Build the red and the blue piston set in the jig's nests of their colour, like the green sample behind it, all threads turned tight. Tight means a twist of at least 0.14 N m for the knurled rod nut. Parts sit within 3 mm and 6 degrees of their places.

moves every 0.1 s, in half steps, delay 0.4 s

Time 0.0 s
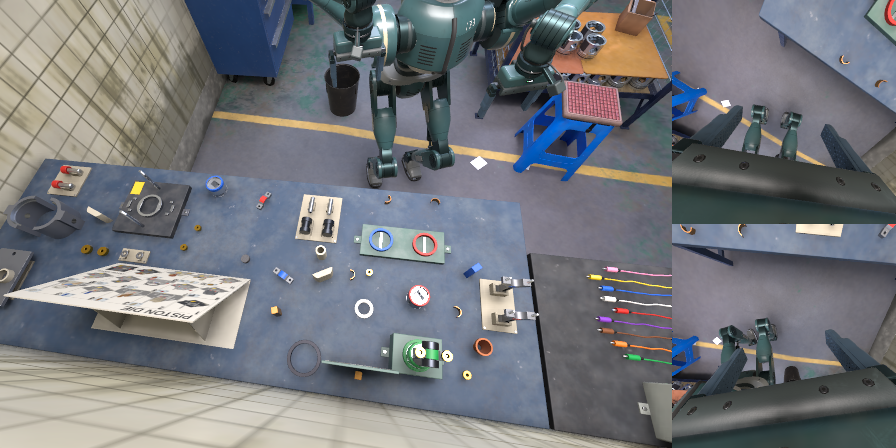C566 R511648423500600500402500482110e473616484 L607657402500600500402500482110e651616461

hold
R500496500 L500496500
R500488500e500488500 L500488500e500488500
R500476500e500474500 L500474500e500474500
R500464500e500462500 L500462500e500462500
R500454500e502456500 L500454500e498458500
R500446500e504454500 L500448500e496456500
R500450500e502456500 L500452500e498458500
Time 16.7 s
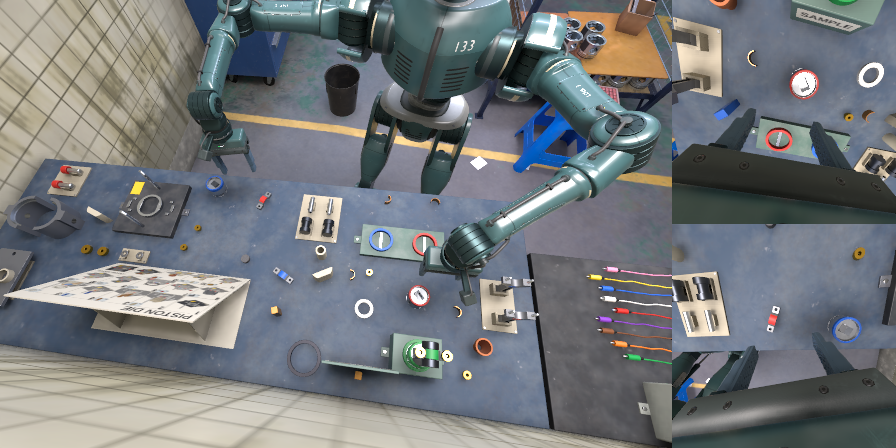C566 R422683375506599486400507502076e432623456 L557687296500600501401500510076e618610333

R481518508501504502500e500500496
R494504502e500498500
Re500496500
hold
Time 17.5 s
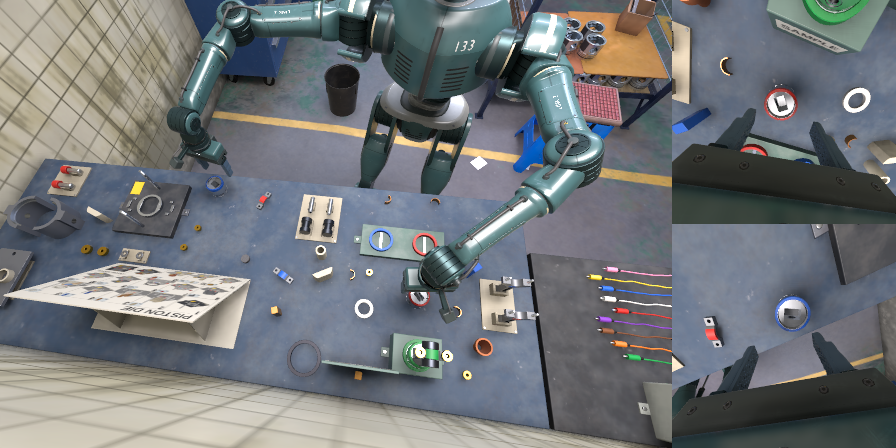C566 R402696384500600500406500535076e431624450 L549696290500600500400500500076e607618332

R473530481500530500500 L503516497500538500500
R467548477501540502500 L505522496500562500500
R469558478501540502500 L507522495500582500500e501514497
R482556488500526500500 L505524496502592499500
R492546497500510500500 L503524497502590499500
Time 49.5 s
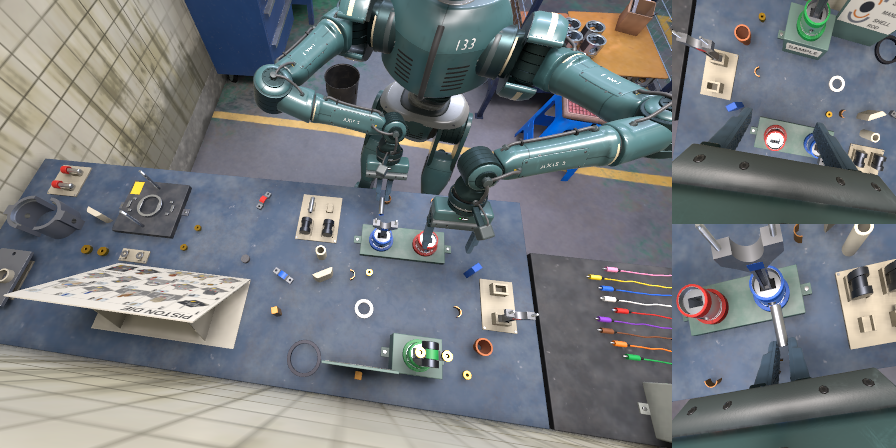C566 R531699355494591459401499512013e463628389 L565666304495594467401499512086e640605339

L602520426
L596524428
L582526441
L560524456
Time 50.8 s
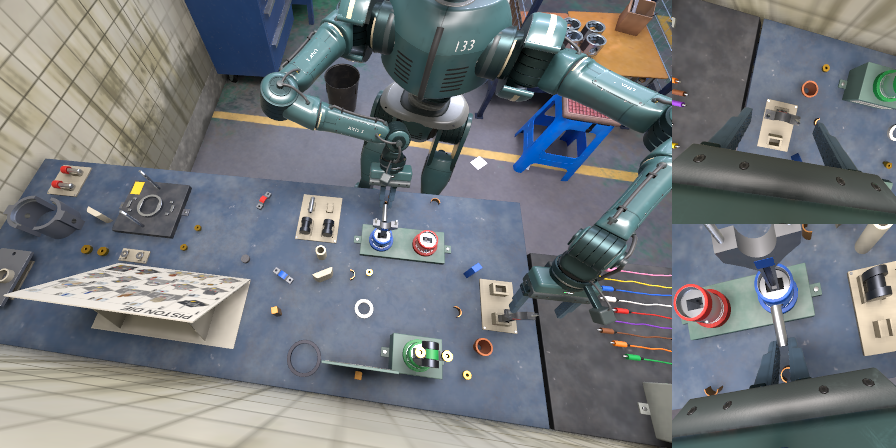C566 R531701353495591458401500512013e464629388 L606675273496594466401500511086e660615346

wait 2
R499516498 L499522498
R498532496499502498500 L498544496
R498540496499504498500 L498564496500502500500e493516492
R498536496 L498568496500502500500e490514491
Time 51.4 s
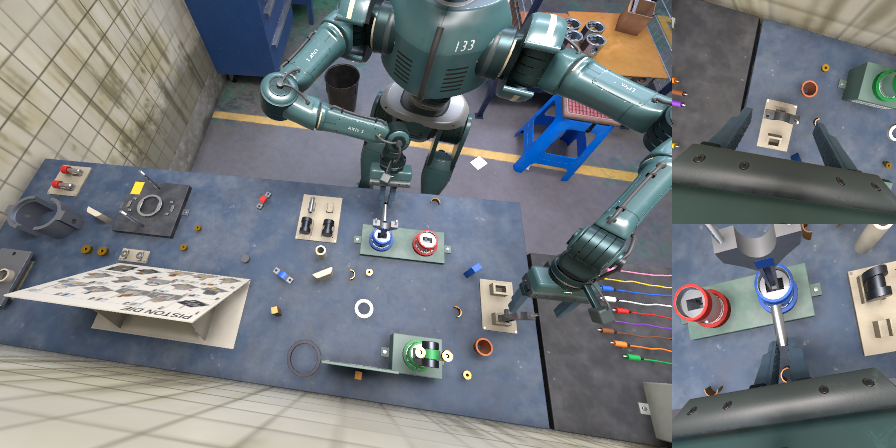C566 R531701353495591458401499512014e464629388 L605675273496594466401500511086e659615346

R499522498 L500562500
L500548500
L500526500
hold
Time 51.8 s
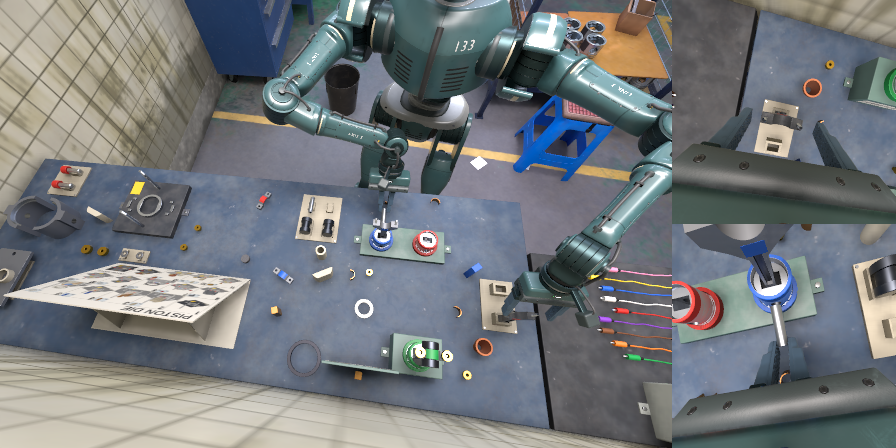C566 R531708352494591458401500514014e465634388 L605686273496594466401500512086e658618344

hold
hold
hold
hold
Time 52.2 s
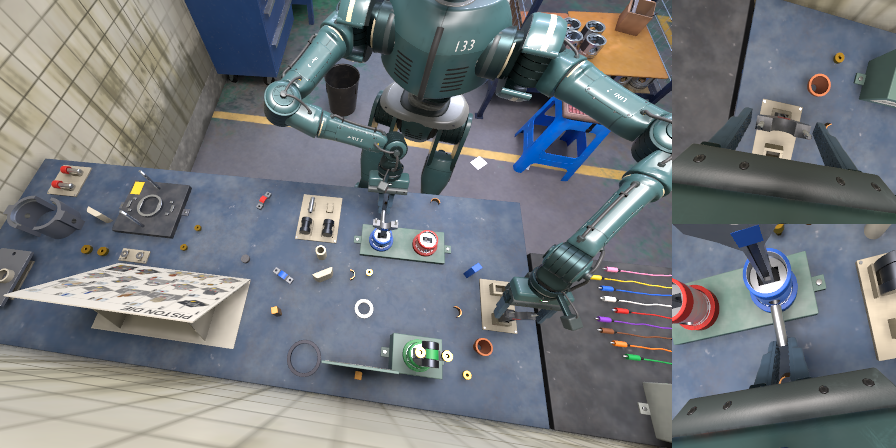C566 R531709352495591458401500514014e465635388 L605693273496594466401500512086e657621344

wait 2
R501500497
R500500494
R499500492
R499500492
R499500492
R499500492
R499500487
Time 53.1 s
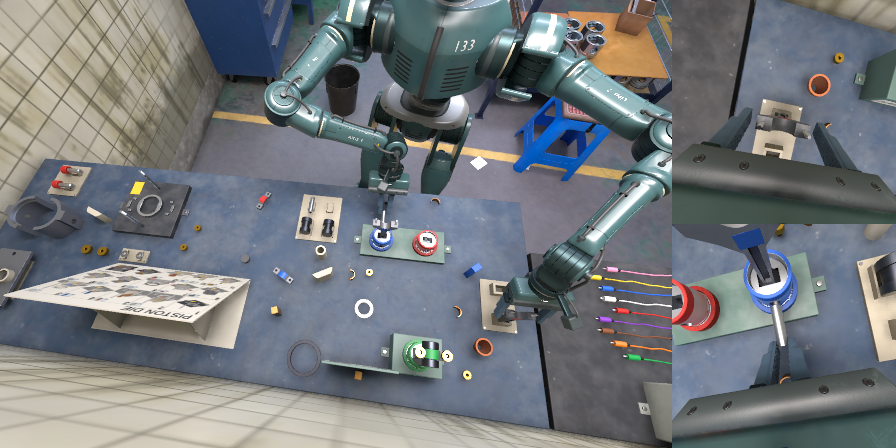C566 R531709352495591458401500514014e465635388 L605693273496594466401500512086e657621344

R500500500
hold
hold
hold
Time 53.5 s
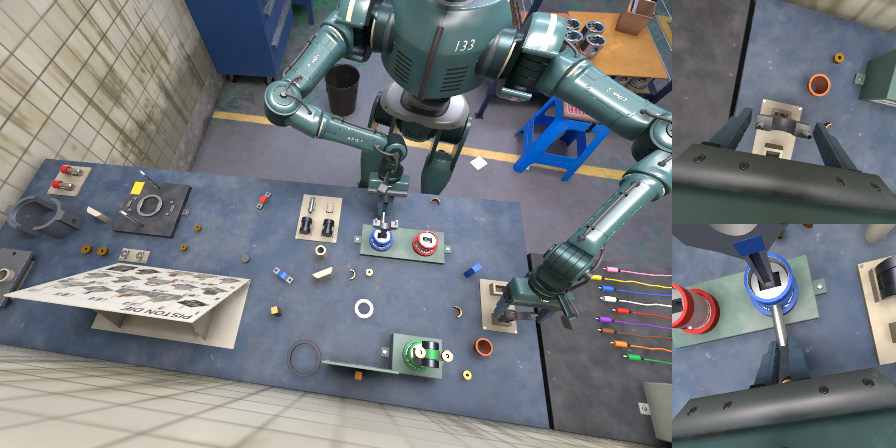C566 R531709351495591459401500513014e465635388 L605693273496594466401500512086e657621344

hold
hold
R501500502
R500502506500502500500
R501502508
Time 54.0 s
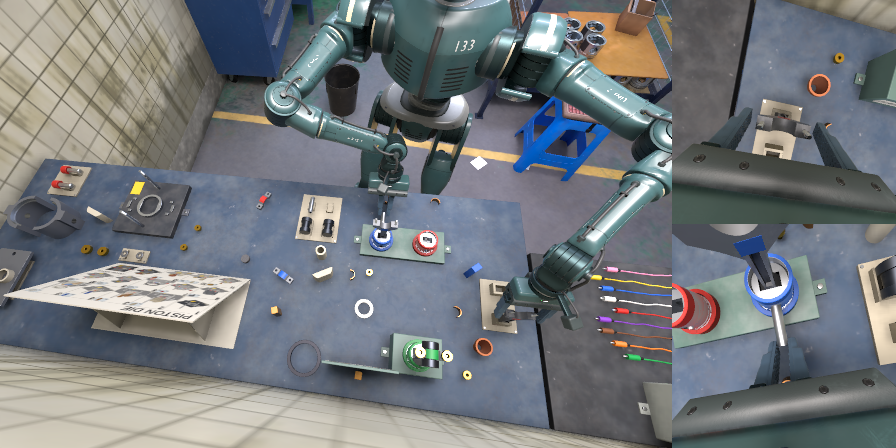C566 R531709350495591458401500514014e465635388 L605693273496594466401500512086e657621344

R502502504
R501502497
R499500492
R499500492
R498500490
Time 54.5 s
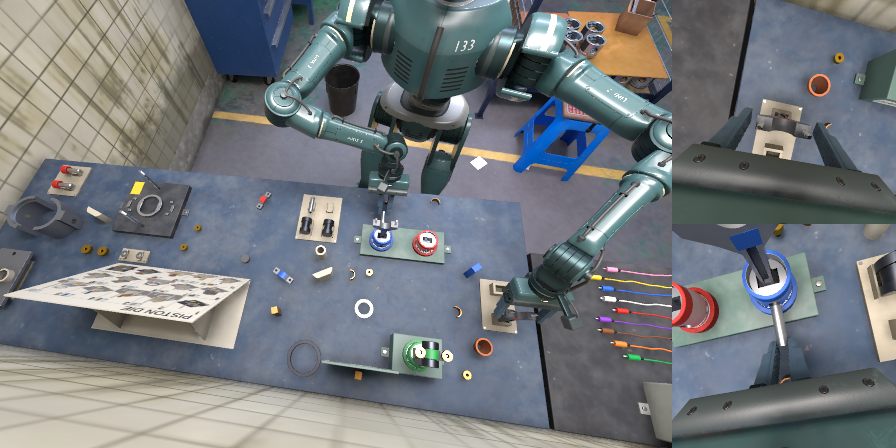C566 R531709352494591458401500514014e465635388 L605693273496594466401500512086e657621344

R498500490
R500500500500500500500
hold
hold
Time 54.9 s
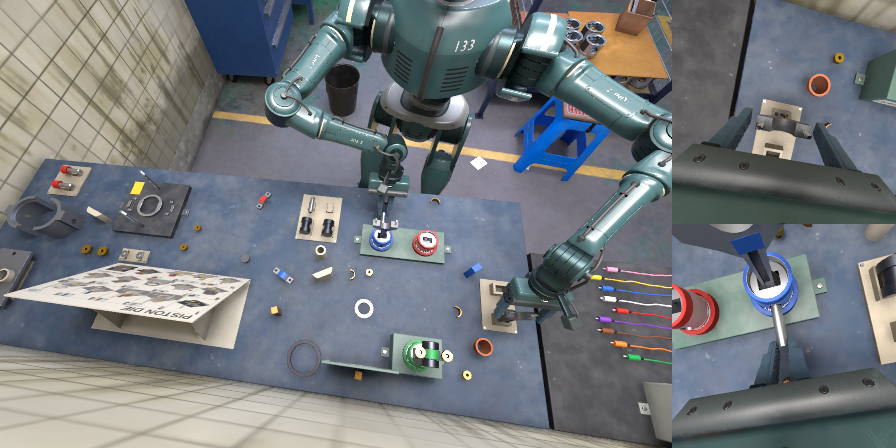C566 R531710351494591458401500514014e465635388 L605693273496594466401500512086e657621344

hold
hold
hold
hold
